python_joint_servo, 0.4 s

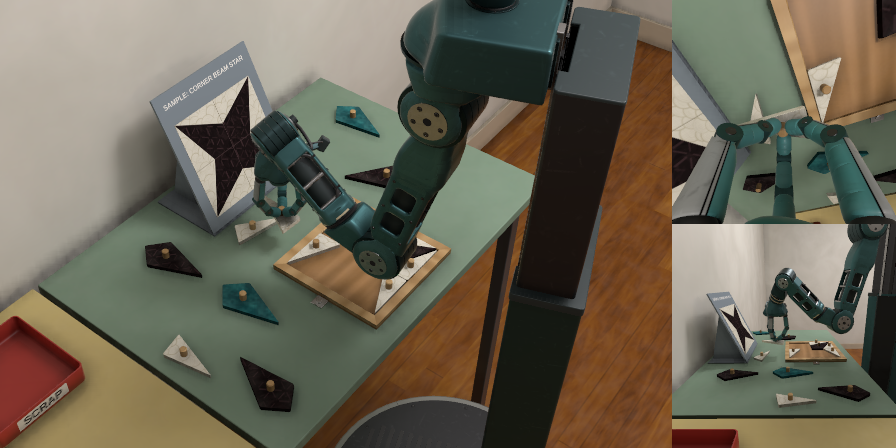R joints 11 8 127 -36 -108 -139, 388 -124 81, 0 0 -100, -31 95 0, 7, tips 0 -13 151, 9 5 150, -10 6 150. Torso joints 652. Base. Camera -107 1075 1290, 22 -68 -69, -95 -31 0
arm.servo_j([0.199, 0.136, 2.216, -0.625, -1.893, -2.432])
arm.gripper.move(0.007)
arm.move_thumb(0.000, -0.013, 0.151)
arm.move_index(0.009, 0.005, 0.150)
arm.move_middle(-0.010, 0.006, 0.150)
torso.move(0.652)
base.move(0.000, 0.000, 0.000)

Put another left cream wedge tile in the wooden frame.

arm.servo_j([0.516, -0.035, 2.428, -0.443, -1.802, -2.674])
arm.gripper.move(0.003)
arm.move_thumb(0.000, 0.004, 0.141)
arm.move_index(-0.012, -0.007, 0.135)
arm.move_middle(0.011, -0.006, 0.135)
